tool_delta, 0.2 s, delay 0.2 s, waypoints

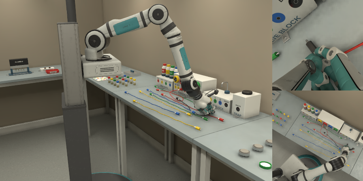R 420 561 1480, 57 77 30, -67 64 -37, 20, tips 0 30 92, 7 -6 147, -4 -9 129, 7 -12 111, -10 -2 148. Base. Camera 578, -1 27 96, 100 3 0

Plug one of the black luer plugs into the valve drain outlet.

R500500500500500500505t500498509i505499501m494496493r503498493l495499501 B500500500
